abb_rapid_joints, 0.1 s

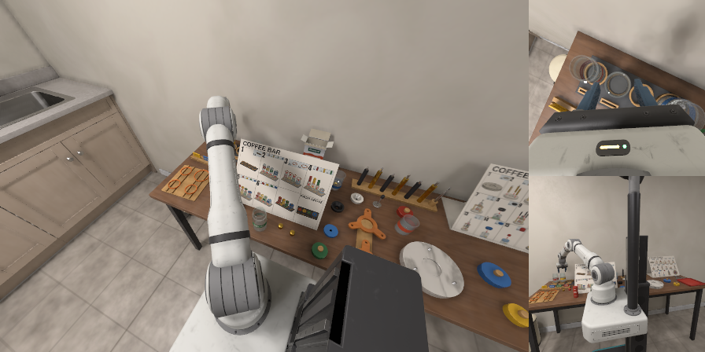R joints 55 60 54 -3 38 5, 525 -681 151, 24 -40 -88, -86 -52 0, 62. Torso joints 476. Base. Head -66 47. Camera -44 77 757, 28 -62 -73, -91 -41 0
MoveAbsJ [55.2,60.2,53.6,-2.7,38.2,5.3], vmax, fine, tool0;
g_MoveTo 62.1;
Set_torso [476.2];
Set_base [0.0,0.0,0.0];
Set_head [-65.8,47.0];

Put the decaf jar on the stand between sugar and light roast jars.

MoveAbsJ [55.3,54.6,57.4,-0.8,39.9,1.7], vmax, fine, tool0;
Set_base [0.1,0.0,0.0];
Set_head [-65.7,47.0];
